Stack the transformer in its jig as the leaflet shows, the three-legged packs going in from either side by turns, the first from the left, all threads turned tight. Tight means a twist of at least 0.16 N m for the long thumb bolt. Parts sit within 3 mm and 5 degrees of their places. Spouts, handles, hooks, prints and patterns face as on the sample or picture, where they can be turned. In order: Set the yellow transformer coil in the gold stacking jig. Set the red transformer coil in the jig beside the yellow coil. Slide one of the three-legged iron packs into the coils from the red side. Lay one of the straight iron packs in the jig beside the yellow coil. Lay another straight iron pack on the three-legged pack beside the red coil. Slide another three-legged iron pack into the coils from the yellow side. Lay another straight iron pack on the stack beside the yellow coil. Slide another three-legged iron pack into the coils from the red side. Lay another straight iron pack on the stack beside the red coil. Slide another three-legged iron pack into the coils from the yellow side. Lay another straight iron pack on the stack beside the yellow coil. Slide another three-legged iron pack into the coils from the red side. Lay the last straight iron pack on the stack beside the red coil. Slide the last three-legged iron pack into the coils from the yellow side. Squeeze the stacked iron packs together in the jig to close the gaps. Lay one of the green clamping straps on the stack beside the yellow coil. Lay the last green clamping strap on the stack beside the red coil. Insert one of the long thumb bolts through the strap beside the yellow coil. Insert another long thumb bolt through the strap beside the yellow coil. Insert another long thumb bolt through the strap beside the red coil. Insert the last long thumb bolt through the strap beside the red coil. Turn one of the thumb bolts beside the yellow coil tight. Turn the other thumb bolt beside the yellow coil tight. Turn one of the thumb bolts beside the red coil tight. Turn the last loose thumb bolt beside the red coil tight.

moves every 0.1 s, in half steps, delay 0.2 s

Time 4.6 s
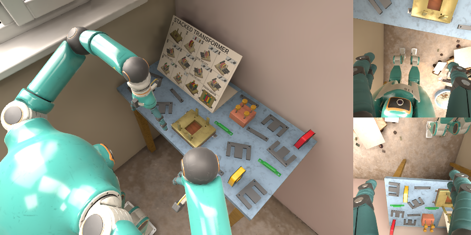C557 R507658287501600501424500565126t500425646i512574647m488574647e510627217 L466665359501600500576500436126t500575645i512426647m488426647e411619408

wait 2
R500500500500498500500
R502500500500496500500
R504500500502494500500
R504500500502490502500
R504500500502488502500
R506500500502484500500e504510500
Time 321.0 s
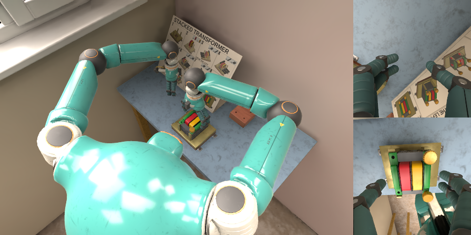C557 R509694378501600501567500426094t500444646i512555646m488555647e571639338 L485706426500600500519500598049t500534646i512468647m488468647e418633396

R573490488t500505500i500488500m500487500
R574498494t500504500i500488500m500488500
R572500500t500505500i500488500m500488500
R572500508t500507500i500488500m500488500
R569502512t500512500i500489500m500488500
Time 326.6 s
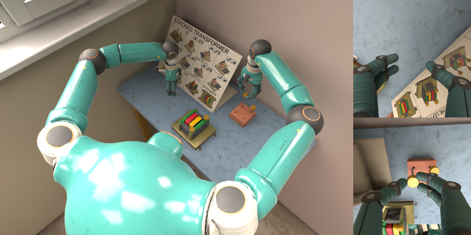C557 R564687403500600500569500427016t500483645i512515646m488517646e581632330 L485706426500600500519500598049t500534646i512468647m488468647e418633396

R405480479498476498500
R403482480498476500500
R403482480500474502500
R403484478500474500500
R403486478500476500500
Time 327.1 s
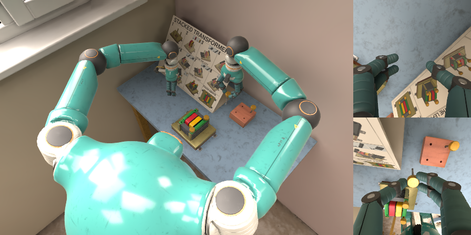C557 R540681398501600500583499444016t500483645i512515646m488517646e576630334 L485706426500600500519500598049t500534646i512468647m488468647e418633396

R403486480500476500500
R407486481498476500500
R421488483498480500500
R441494487500486502500
R468496494500492502500
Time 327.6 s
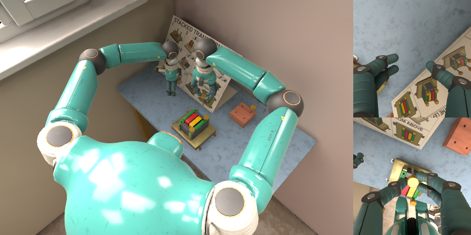C557 R514677392502600500594498465016t500483645i512515646m488517646e565628342 L485706426500600500519500598049t500534646i512468647m488468647e418633396

R490498499
hold
R502500500500500500500
hold
hold
R506514498500500498500
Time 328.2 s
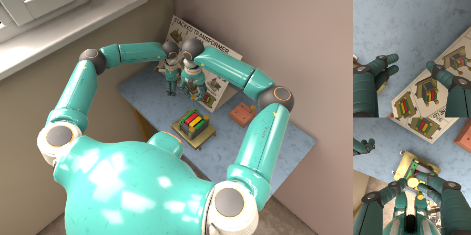C557 R508677391501600500595499470016t500483645i512515646m488517646e563628343 L485706426500600500519500598049t500534646i512468647m488468647e418633396

R510526499
R508526500
R502518500
R500514500
R500512500
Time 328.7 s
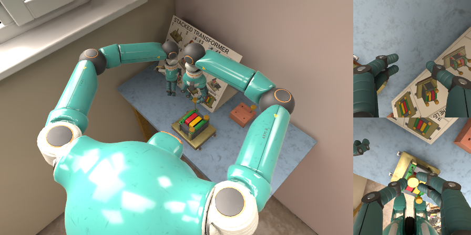C557 R509681391502600500595498470016t500483645i512515646m488517646e564630343 L485706426500600500519500598049t500534646i512468647m488468647e418633396

R500508500
hold
hold
hold
R500510500
R500520502
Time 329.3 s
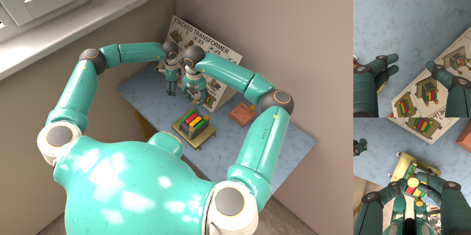C557 R509684391502600500595498470016t500483645i512515646m488517646e564631342 L485706426500600500519500598049t500534646i512468647m488468647e418633396

R500526502
R500524500
R500516500
hold
hold
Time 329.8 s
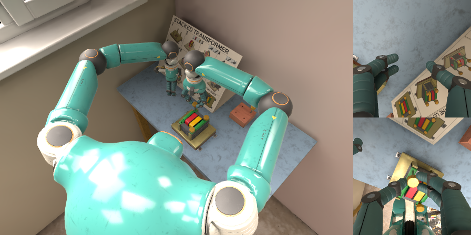C557 R509689391502600500595498470016t500483645i512515646m488517646e564634342 L485706426500600500519500598049t500534646i512468647m488468647e418633396

hold
R500508500
R500518500
R500524500
R500522500
R500518498
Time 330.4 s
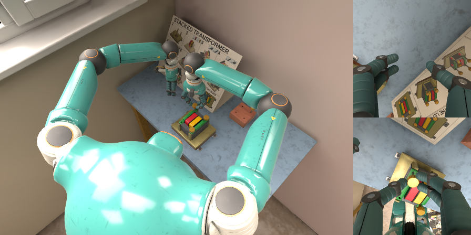C557 R509693392502600500595498470016t500483645i512515646m488517646e564636342 L485706426500600500519500598049t500534646i512468647m488468647e418633396

R500512498
R500510500
R500510500t500502499
Rt500501500i500499500m500499500
R500502500t500499500i500501500m500501500
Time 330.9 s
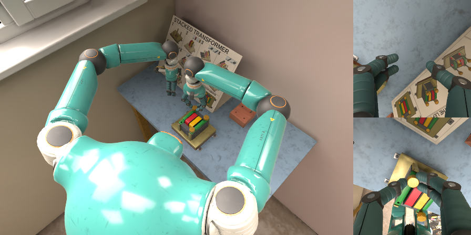C557 R509696392502600500595498470016t500483645i512515646m488517646e564638342 L485706426500600500519500598049t500534646i512468647m488468647e418633396

Rt500498500i500502500m500502500
Rt500496500i500504500m500504500
hold
Ri500503500
Ri500503500
Rt500499500
